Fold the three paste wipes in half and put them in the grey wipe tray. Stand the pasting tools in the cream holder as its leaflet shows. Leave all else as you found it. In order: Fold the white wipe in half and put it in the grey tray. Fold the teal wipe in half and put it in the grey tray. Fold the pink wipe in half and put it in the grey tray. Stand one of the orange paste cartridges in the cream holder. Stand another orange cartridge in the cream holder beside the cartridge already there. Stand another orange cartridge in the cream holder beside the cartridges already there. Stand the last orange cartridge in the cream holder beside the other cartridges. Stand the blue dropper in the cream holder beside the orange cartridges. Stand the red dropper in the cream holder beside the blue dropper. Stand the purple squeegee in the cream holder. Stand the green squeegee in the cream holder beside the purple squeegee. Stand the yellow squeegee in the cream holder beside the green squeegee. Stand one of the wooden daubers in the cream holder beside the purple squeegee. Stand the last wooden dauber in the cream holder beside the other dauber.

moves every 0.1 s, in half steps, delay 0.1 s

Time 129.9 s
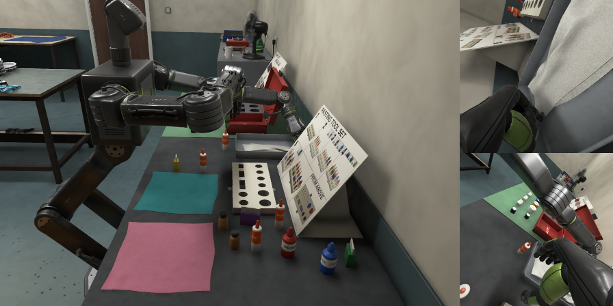C526 R501608544502600502500498600066t515506624i521587626m504587625r487587621l472590609e484566445 L582651581547588500501500600000t521456580i517453624m506456574r490460566l478461560e490593600

L496494498i500499500
L496478500
L494460498
L486448498500498502500i500498501
L478444494500500504500
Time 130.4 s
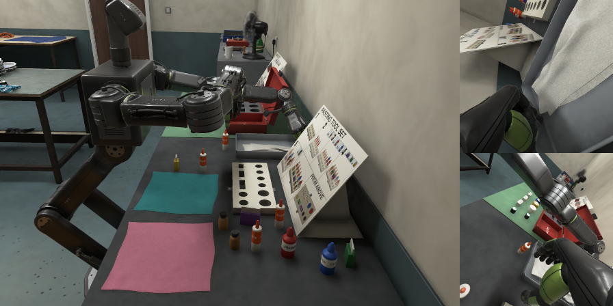C526 R501608543502600502500498600066t515506624i521587626m504587625r487587621l472590609e484566445 L582646581547588500500500600000t521456580i518455624m506456574r490460566l478461560e488595607

L464442488500500510500
L450442481500500516500
L442442477500500518500
L444446475500500516500
L446446475500500514500e492486526
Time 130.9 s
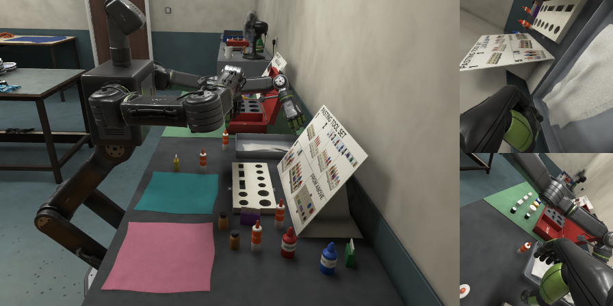C526 R501608544502600502500498600066t515506624i521587626m504587625r487587621l472590609e484566445 L572633578538593500500499600000t521456580i518453624m506456574r490460566l478461560e485596616

L450448473498500514500e496480520
L452446470498500514500e498484510
L452448468498500512500e500488506
L454454470498500510500
L458458472498502510500
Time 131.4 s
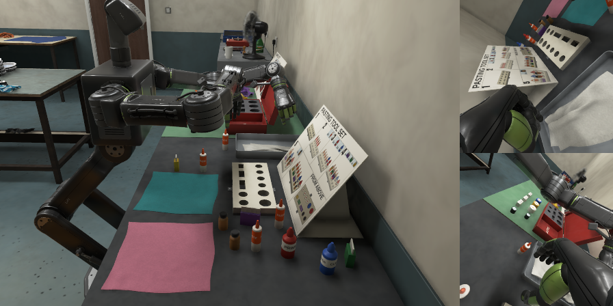C526 R501608544502600502500498600066t515506624i521587626m504587625r487587621l472590609e484566445 L557618570526597500500500600000t521456580i518453624m506456574r490460566l478461560e483592623

L466466474498502508500
L476474480498500506500
L486486488
hold
hold
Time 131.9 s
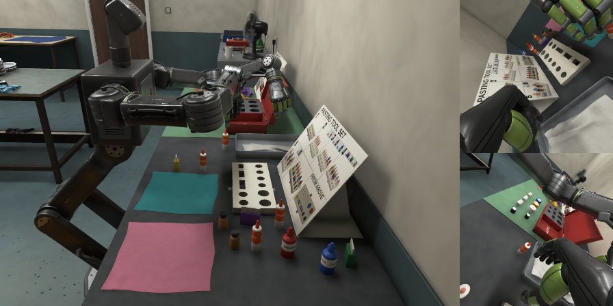C526 R501608544502600502500498600066t515506624i521587626m504587625r487587621l472590609e484566445 L550612565520598499500501600000t521456580i518453624m506456574r490460566l478461560e483590623

hold
L498498500
hold
L500498500
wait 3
L508508510500500492500
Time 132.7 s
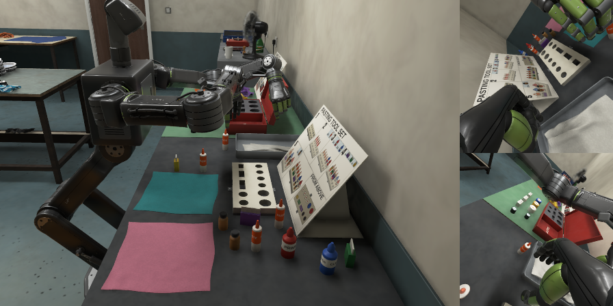C526 R501608544502600502500498600066t515506624i521587626m504587625r487587621l472590609e484566445 L551612565520598499500501600000t521456580i518453624m506456574r490460566l478461560e483590622

L522522522502500486500
L532536532502500482500
L536542534502500478500
L540550536502500476500
L540554532500500478500
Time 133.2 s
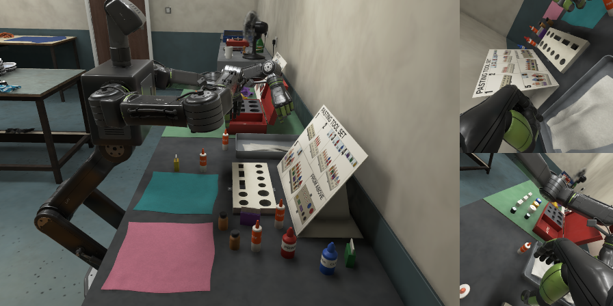C526 R501608544502600502500498600066t515506624i521587626m504587625r487587621l472590609e484566445 L558619571532595500500500600000t521456580i518453624m506456574r490460566l478461560e481594625

L540558530500500480500
L538558524502500480500
L536562518502500482500
L532562514500500484500
L528560512500500488500
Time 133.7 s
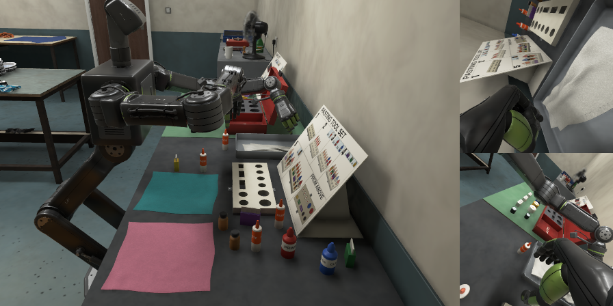C526 R501608544502600502500498600066t515506624i521587626m504587625r487587621l472590609e484566445 L570635578549587500500500600000t521456580i518453624m506456574r490460566l478461560e479602624

L524556510502500490500
L518544504500500492500
L512534502500500494500
L506518500
hold
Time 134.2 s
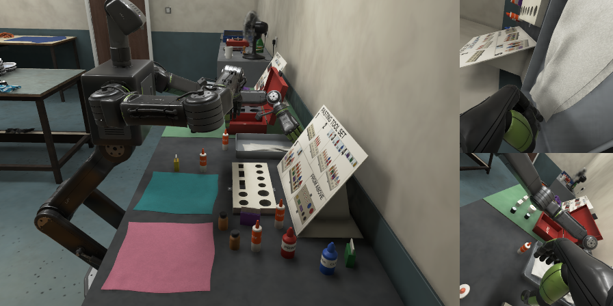C526 R501608544502600502500498600066t515506624i521587626m504587625r487587621l472590609e484566445 L576650581556583500501500600000t521456580i518453624m506456574r490460566l478461560e480608618

hold
hold
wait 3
L498500498
hold
L496500498
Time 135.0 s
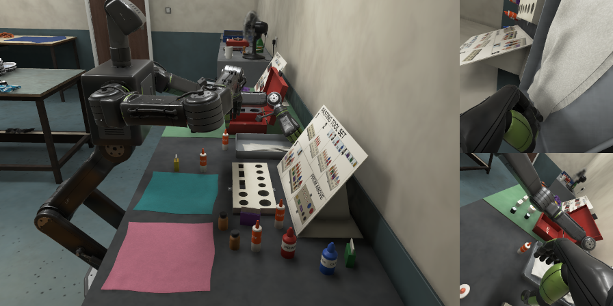C526 R501608544502600502500498600066t515506624i521587626m504587625r487587621l472590609e484566445 L577651581556583500501500600000t521456580i518453624m506456574r490460566l478461560e480608618

hold
L498500500
hold
L498498498
L498498498
L498500500
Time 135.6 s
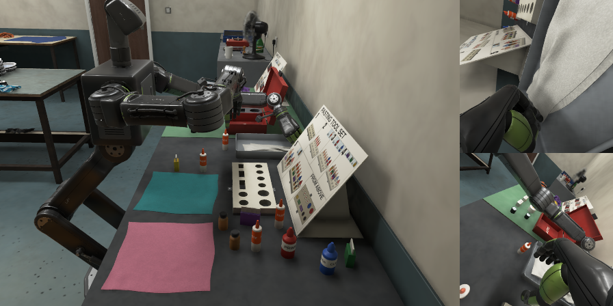C526 R501608544502600502500498600066t515506624i521587626m504587625r487587621l472590609e484566445 L577651581556583500501500600000t521456580i518453624m506456574r490460566l478461560e479608618

L496500500
L498500498
L502502500i499499500
L504502500
L504500500
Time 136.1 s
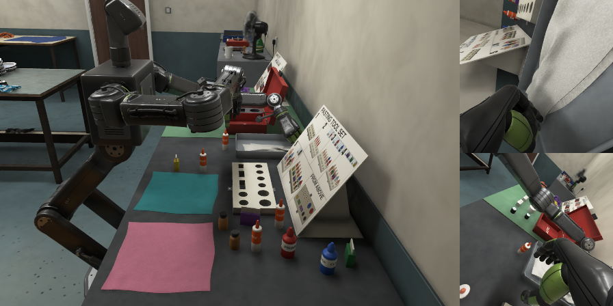C526 R501608544502600502500498600066t515506624i521587626m504587625r487587621l472590609e484566445 L577652581556583500501500600000t521456580i518454624m506456574r490460566l478461560e480608617

L504498500
L504498500
L504498498
L504498498
L504498498
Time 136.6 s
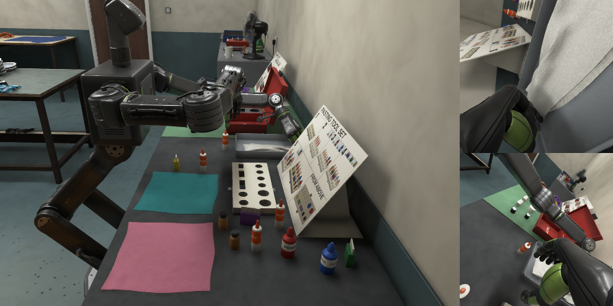C526 R501608544502600502500498600066t515506624i521587626m504587625r487587621l472590609e484566445 L578652581556583500501500600000t521456580i518455624m506456574r490460566l478461560e481607615

L504498500i499496501
L504498500
L504500500i499495501
L504500498
L504498498
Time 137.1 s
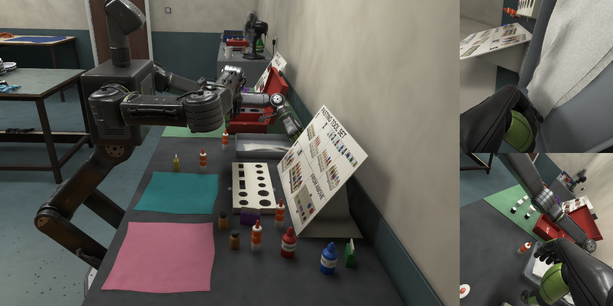C526 R501608544502600502500498600066t515506624i521587626m504587625r487587621l472590609e484566445 L580652581556583500501500600000t521456580i518454624m506456574r490460566l478461560e482606613

L504498500i499495502
L504500500i499494502
L502500500
L502500498i499495501
L502500498
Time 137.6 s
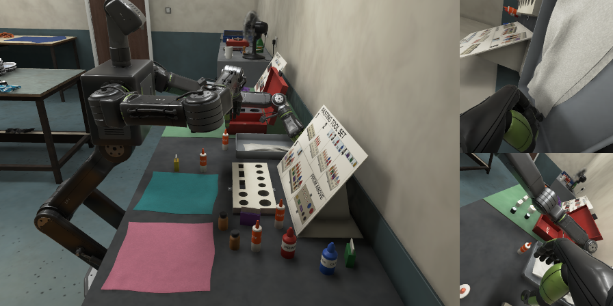C526 R501608544502600502500498600066t515506624i521587626m504587625r487587621l472590609e484566445 L581652581556583500501500600000t521456580i517451625m506456574r490460566l478461560e484604611

hold
hold
Li499494502
hold
hold
Li499496501
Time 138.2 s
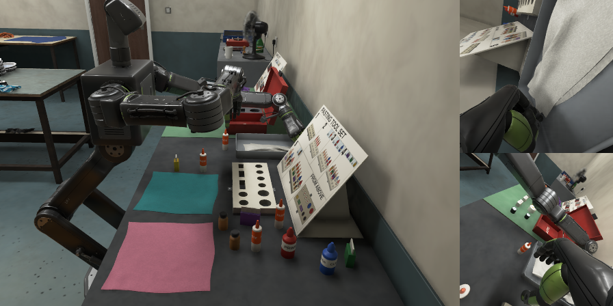C526 R501608544502600502500498600066t515506624i521587626m504587625r487587621l472590609e484566445 L582652581556583500501500600000t521456580i517451625m506456574r490460566l478461560e484604610

L498496498
L498488496i499497501
L496480496i499496501
L492476496i500503499
L486480496500500502500i501505499
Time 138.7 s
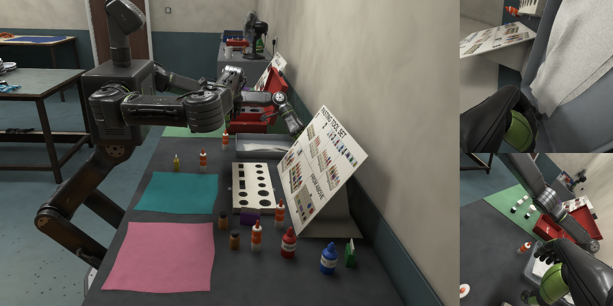C526 R501608544502600502500498600066t515506624i521587626m504587625r487587621l472590609e484566445 L582649580556583500501500600000t521456580i516447626m506456574r490460566l478461560e484603611

L480488492
L476494490500500500500
L472498488
L474500490
L478502492
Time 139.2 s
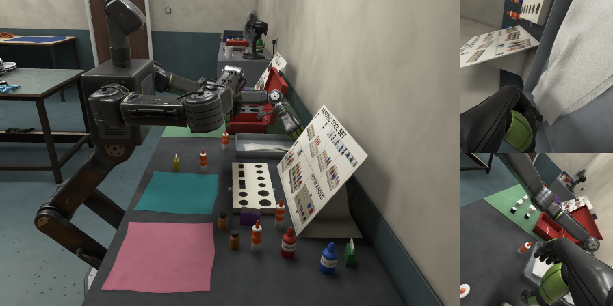C526 R501608544502600502500498600066t515506624i521587626m504587625r487587621l472590609e484566445 L576648578556583500500500600000t521456580i517452625m506456574r490460566l478461560e480607618

L486506496
L490510498
L494508498
hold
hold
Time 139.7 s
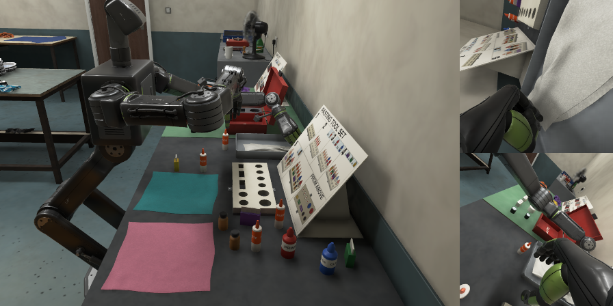C526 R501608544502600502500498600066t515506624i521587626m504587625r487587621l472590609e484566445 L574650578556583500501500600000t521456580i517452625m506456574r490460566l478461560e478609619

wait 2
L498498500
L498500500
hold
L498500498
L498500498
L498502498
